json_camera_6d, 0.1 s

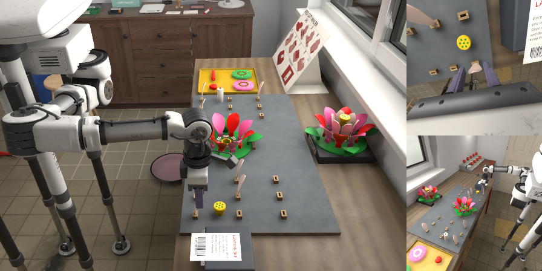R -9 161 896, 3 82 57, -2 57 -82, 41. Base. Camera 733, -3 -82 -57
{"arm": {"position": [-0.009, 0.161, 0.896], "rotation": [0.999, -0.012, -0.038, -0.024, 0.570, -0.821], "gripper": 0.041}, "base": [0.000, 0.000, 0.000]}

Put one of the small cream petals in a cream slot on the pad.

{"arm": {"position": [-0.009, 0.165, 0.899], "rotation": [0.999, -0.013, -0.039, -0.024, 0.570, -0.822], "gripper": 0.041}, "base": [0.000, 0.000, 0.000]}
